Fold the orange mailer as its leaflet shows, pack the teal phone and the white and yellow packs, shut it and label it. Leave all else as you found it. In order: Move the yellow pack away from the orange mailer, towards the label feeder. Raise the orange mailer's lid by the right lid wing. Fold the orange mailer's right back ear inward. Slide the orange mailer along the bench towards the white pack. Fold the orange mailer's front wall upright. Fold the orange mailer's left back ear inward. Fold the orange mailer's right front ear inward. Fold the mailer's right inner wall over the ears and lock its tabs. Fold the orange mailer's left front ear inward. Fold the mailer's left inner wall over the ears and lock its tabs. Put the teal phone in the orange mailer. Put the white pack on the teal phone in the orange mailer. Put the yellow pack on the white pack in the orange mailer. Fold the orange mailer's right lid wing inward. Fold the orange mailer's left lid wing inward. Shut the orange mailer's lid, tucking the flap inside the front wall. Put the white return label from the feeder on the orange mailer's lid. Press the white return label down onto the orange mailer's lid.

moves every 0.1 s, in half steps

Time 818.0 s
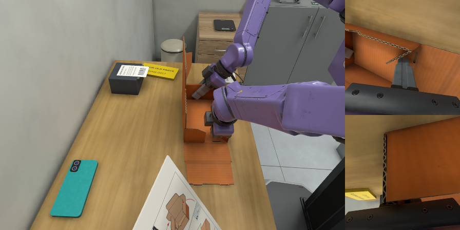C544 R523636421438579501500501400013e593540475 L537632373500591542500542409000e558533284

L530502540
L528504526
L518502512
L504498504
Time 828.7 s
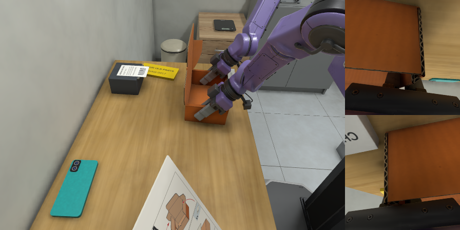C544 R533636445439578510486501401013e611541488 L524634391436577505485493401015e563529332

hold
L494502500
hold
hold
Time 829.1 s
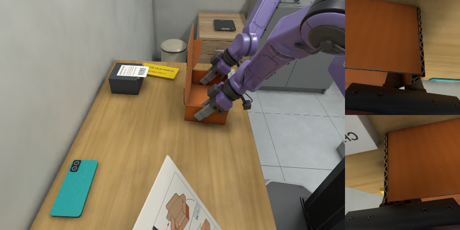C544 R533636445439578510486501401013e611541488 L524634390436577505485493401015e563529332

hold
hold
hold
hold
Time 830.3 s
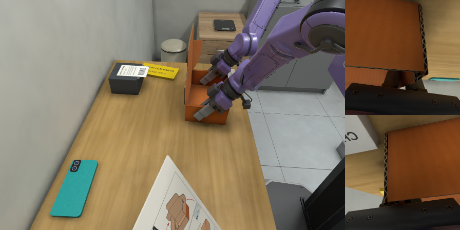C544 R533636445438578509486501401013e611541489 L523633391436577504485493401017e563529333

L496500500498498500491
hold
hold
L498508500
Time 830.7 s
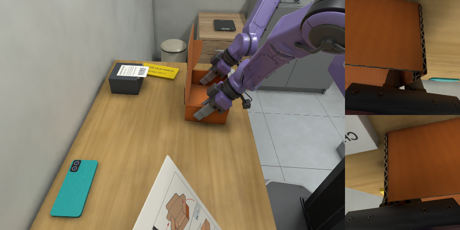C544 R533636445438578509486501401013e611541489 L523633390436577504485493401015e563529332

L498516500496500502497
L498522500e492522506
L498526500e488528500
L498528500e486532498
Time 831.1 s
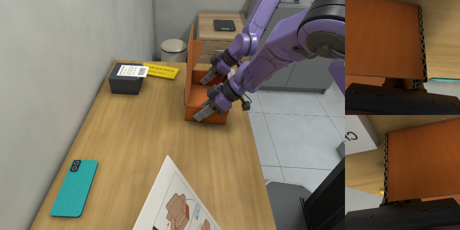C544 R533636445439578510486501401013e610541488 L523635390435576504485493401017e562530332

L498530502e488532498
L498530502
L498528502
hold
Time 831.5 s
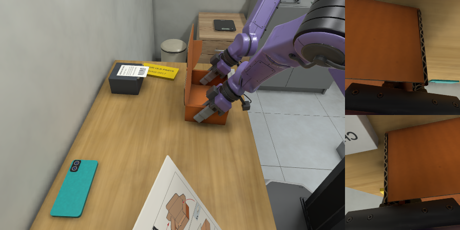C544 R533636445439578510486501401013e610541488 L523636390437578503486492401017e560533330

L496524502498500504490
R498510504 L496520502
L496518502
hold
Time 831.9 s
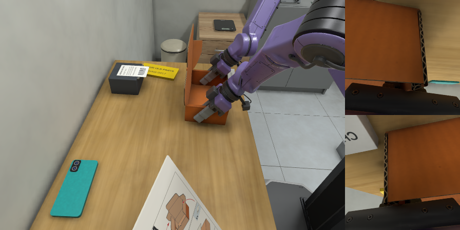C544 R533636445439578510486501401013e611541488 L524636390437578504486493401015e560533330

L496520502496500506507
L496522502
L496524502
hold
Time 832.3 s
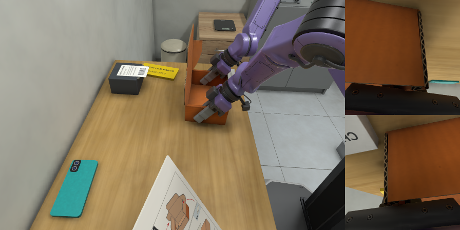C544 R533636445439578510486502401013e611541488 L523636390437578503486492401016e560533330

L496522504498500504510
L496524502
R496510504
L496524502
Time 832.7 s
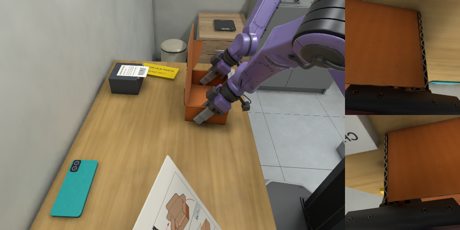C544 R533636445439578510486502401013e611541488 L524636390438578503485492401026e560533330

hold
hold
hold
L494522502498500508496
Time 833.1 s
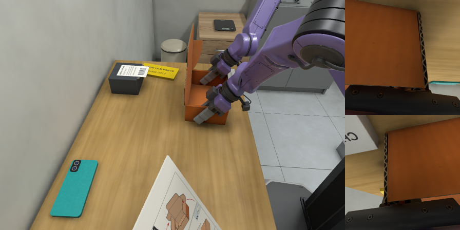C544 R533636445439578510486502401013e611541488 L524637390438578503485492401025e560534330

hold
hold
hold
L496524502500498506500
hold
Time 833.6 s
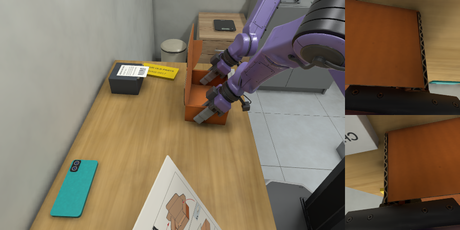C544 R533636445439578510486502401013e611541488 L524636390438578504484492402022e560533330

hold
hold
hold
R492514504506500506510 L494504502504498508503
R488518502508500504509 L496482502510498506500
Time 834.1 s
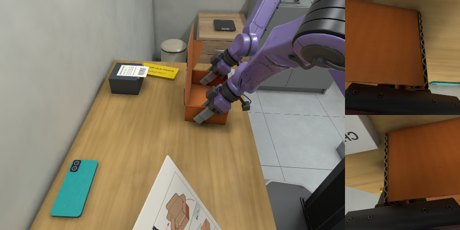C544 R533636445438578511486503401023e611541488 L524636391438579505485494401025e560533330

R488520502510502504500 L506460500512498506500
L516440498512498504500e508454472
R490504502502502504500 L520424496e514444468
R494486500496502506500 L516414492502500502540e518440462
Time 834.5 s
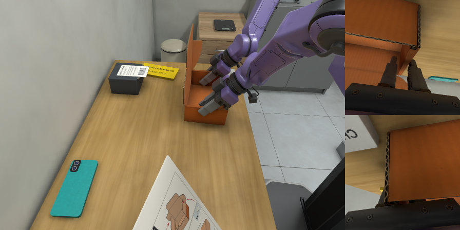C544 R533636445439578512486505401022e609541487 L527625390437577509485500401040e561526325

R502464500494502506500 L502420458492506502540
R516442498492502506500 L490432418484512504539
R526420496 L472446390476518506500e516450408
R528410496498496502540 L456456384472520506500e512466406
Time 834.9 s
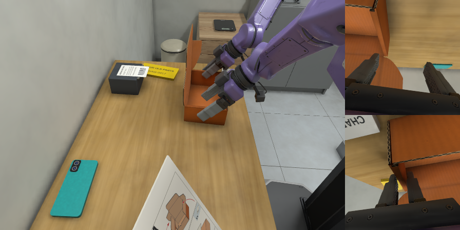C544 R535625444437577510485500401022e617539490 L524613376435576507478489403094e565515313

R528428502506478492540 L436470390468522506500e508482414
R530456512512460484540 L418480398466522506500e506492426
R534478516516446476529 L406490408464522506500e500504442
R538488518518440476500 L396496416464522506500
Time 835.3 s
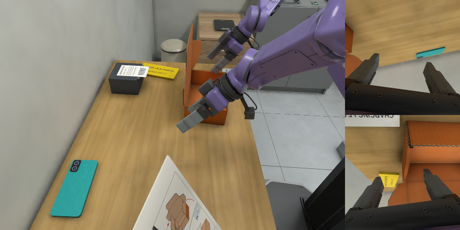C544 R541617446443582501510508401084e630536494 L509609358433574501465469412094e566513298

R538494518520438474500e546500508 L390502426464524508500
R538500518520438474500 L384508437464526508500
R538506520518438474500 L380512447462526508500
R540510522518438474500 L376512455462526508500
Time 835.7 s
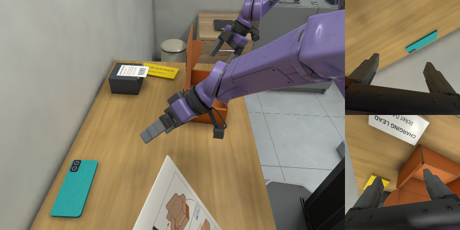C544 R548617450458590492548515414084e637537495 L488610347429570495454448428094e563517295

R540516524518438474500 L374514463462526508500e470546520
R540520524518440474500 L374516467462528508500e466556524
R540526524518440474500 L372520469460530510500e466562530
R538530524518440474500 L372520473458530510500e468568536
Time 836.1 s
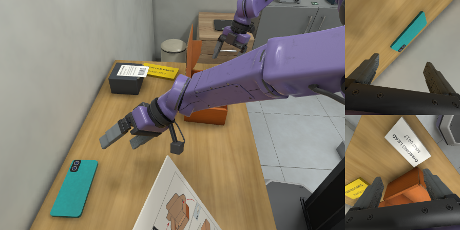C544 R555620454476597490579513440084e638537495 L465613341425565491446431452094e558526299

R536534524518438474500 L374522473458530510500
R534538522518438474500e464490492 L376524471458530510500
R530542518520440476500 L378528467458532510500
R526544514518444478500 L386528464460530510500
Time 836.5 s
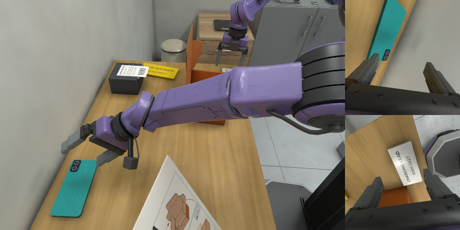C544 R561627458495600496597504475084e632535494 L442618335420558490444419483094e552542306

R516532510512462484500 L422520474474522508500
R508516504506480492500 L462510490
hold
L502498504500500502500
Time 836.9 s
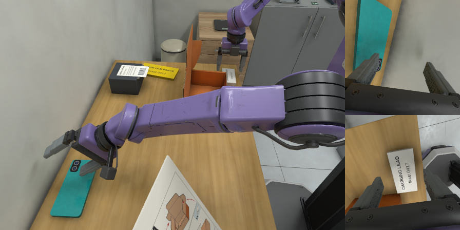C544 R563631459500600500599500489084e627534492 L435620332417555491445417494094e551553310

hold
hold
R498500500
hold
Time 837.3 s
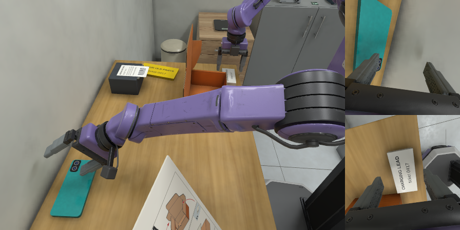C544 R562631459500600500599500488084e627534492 L435620332417555490445417494094e551553310

hold
L502498498
hold
hold
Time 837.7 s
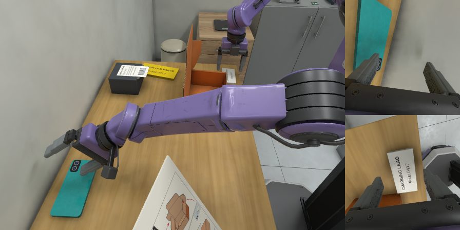C544 R563631459500600500599500488084e627534492 L435620332417555490445417494094e551552310

hold
L500500500
hold
L500512500
L502530498
L502542496
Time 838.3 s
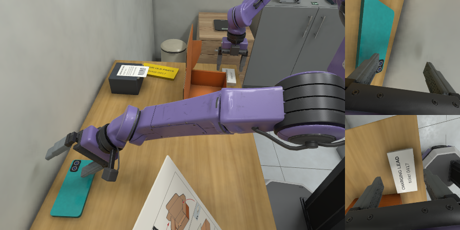C544 R563631459500600500599500488084e627534492 L435623332417555490445417494094e551554310

L502542496
L506528500
L516516508500500498500
L534504518500502496500
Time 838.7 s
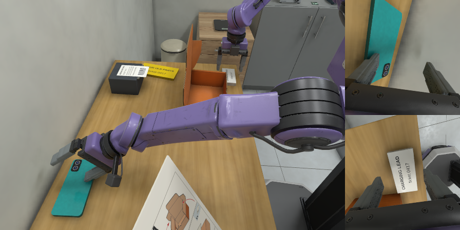C544 R563630459500600500599500488084e627534492 L437627333417555491445417494093e551557311

L558506528500504490500e502444484
L574508534502506486500
L580508538502506482500
L580510540502508480500
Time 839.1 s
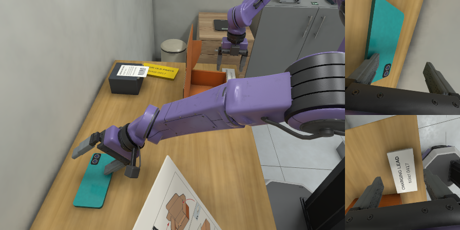C544 R563631459500600500599500488084e627534492 L450628339422562494438421495093e552546308

L580512540502506476500
L580512542502506472500
L578514542502506470500e508468490
L578514542500508468500e506476488
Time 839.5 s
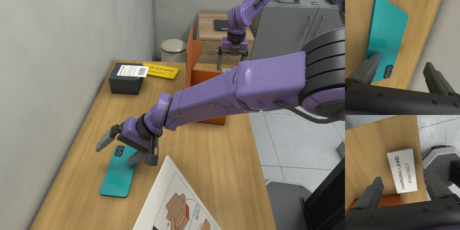C544 R563631459500600500599500488084e627534492 L464629346433574497426432497093e554538307

L578516540500508468500e504484486
L578518542500508466500
L580520544502506464500
L572518540502506466500
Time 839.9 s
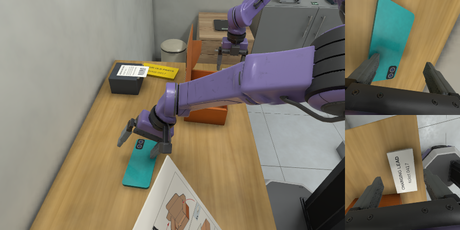C544 R563630459500600500599500488084e627533492 L478632353449586500414449500093e554535305

L558516532500504470500
L538506520500504474500
L516492510500502472500
L512484498498506466500
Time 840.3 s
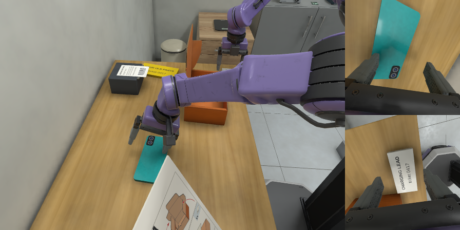C544 R563631459500600500599500488084e627534492 L484632357465594501406465502094e554537304

L524486482498512458500
L540494472496520452500
L544498466496522450500
L538498472498520458500
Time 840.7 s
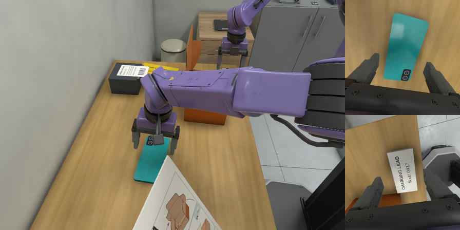C544 R563630459500600500599500488084e627534492 L490631352493600500401493514094e552542301

hold
L508500494500506490500
hold
hold
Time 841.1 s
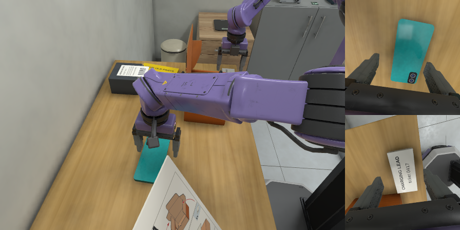C544 R563631459500600500599500488084e627534492 L492631350500600500402500518094e552544300

hold
L486508498498498500500
L474518498
L474530498
L486536500e498534510
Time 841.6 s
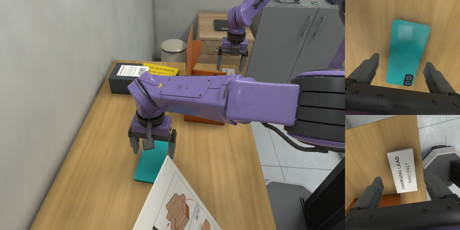C544 R563631459500600500599500488084e627533492 L489633350501600500401501517094e551548303

L496538500
L500534498
L500526498
L500516500
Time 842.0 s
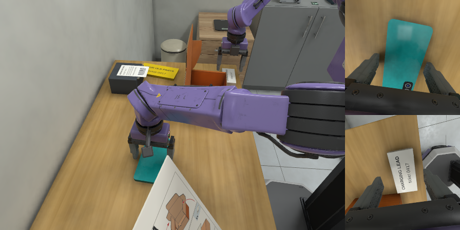C544 R563630459500600500599500488084e627534492 L488639350501600500401501517094e551553304

hold
L500502500
hold
L500500500500500502475
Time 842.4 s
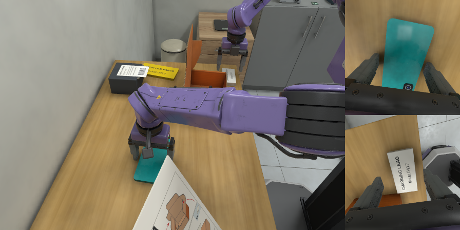C544 R563631459500600500599500488084e627534492 L488640350501600500401501517094e551553305

L500500500
hold
hold
L500490500
L500472500500500500490
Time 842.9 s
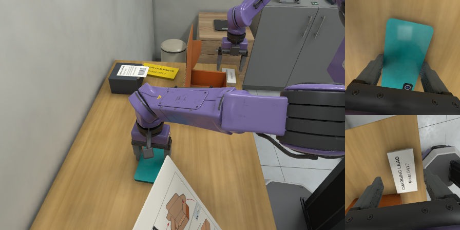C544 R563631459500600500599500488084e627534492 L488640350500600500401500517076e551553304

L520452500
L556440502
L590436508500498500500e518418442
L610440514500498498500
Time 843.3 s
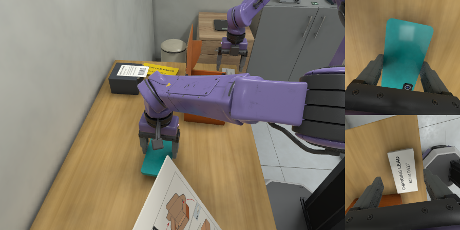C544 R562631459500600500599500488084e627534492 L496631351499600500401499517076e553542298

L614448525
L612458535
L608462550500498498500
L602462562e516454516
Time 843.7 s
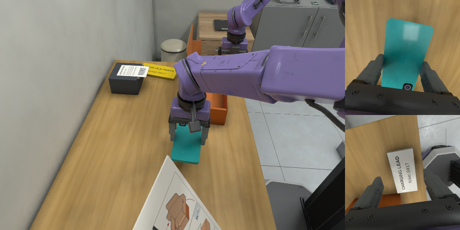C544 R562631459500600500599500488084e627534492 L516623356499600500401500516076e557529294

L592462576
L580462590
L562466602
L544472612
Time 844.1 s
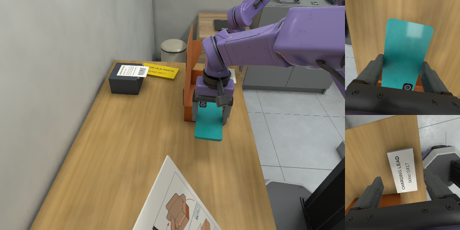C544 R563630459500600500599500488084e627533492 L531616371500600499401500515076e559523303

L529478618e502508592
L517488622502498500500e502522598
L507500624e504536604
L499512624e508550608
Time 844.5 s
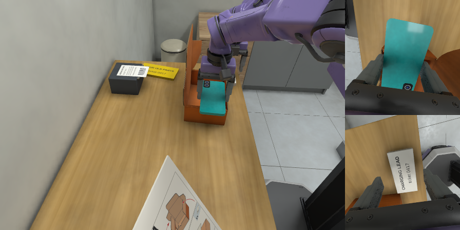C544 R563631459500600500599500488084e627533492 L535614393500600499401501515076e560526320

L497524622e512564610
L495536618
L496536594
L498522554
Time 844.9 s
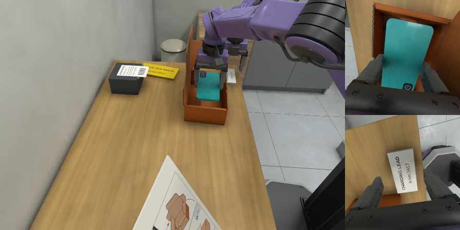C544 R562631459500600500599500488084e627533492 L534620414501600499401501514076e563538340

hold
hold
hold
hold
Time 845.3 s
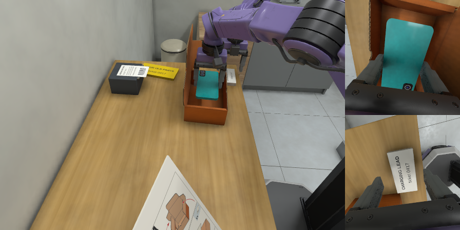C544 R563630459500600500599500488084e627533492 L534620416500600500401500514076e564540342

hold
L500526500
R502502498 L498552500
R504522494500502500500 L498572500
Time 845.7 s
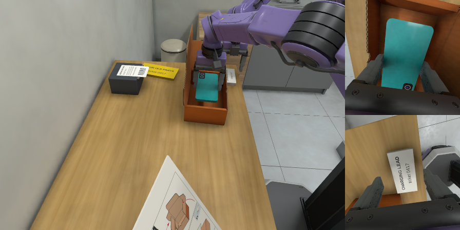C544 R563631459500600500599500488084e627534492 L534625416500600500401500515076e564542343

R506544492 L498572500500500500500e496550510
R506550492 L500564500e492554502
R502540496 L502552500
R500526498 L500534498
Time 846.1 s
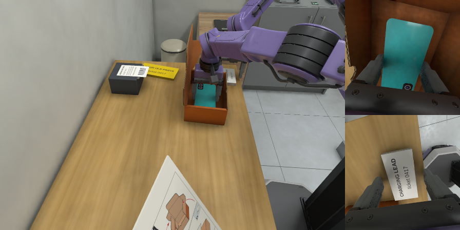C544 R563638458500600500599500487084e623535492 L534637416500600500401501515076e563551344

R502516498 L502522498
hold
R502502500
R500500500
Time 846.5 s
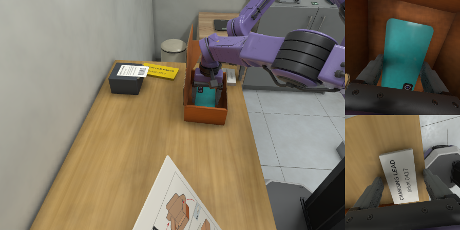C544 R563640458500600500599500488084e622536491 L534640416500600500401500515076e563553344

R500500500500500500463 L498500500500500500512
hold
L500500500
hold
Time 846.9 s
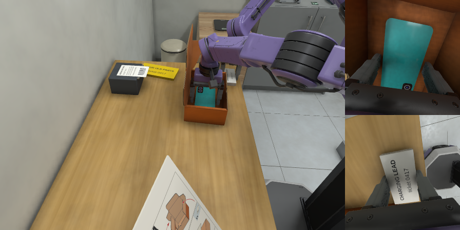C544 R563640458500600500599500488054e622536491 L534640416500600500401501515088e563553344

R500496500 L500494500
R500480504e516502506 L500466500
R498458508500500500490e530496508 L500436496502500500467
R486430514e530486504 L502424472510500500500
